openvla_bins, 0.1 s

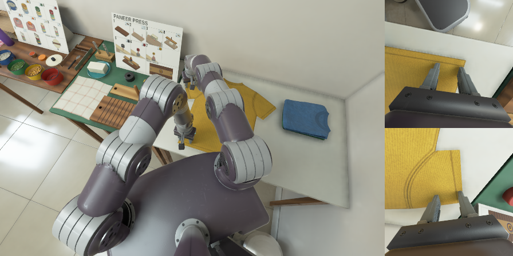R -12 -263 1060, -5 24 97, -97 22 -10, 44. L -33 56 904, 0 42 91, -95 -29 14, 44. Base. Camera 869, 0 -43 -90

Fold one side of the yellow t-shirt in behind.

128 128 129 128 128 128 119 128 128 129 128 128 128 119 128 128 128
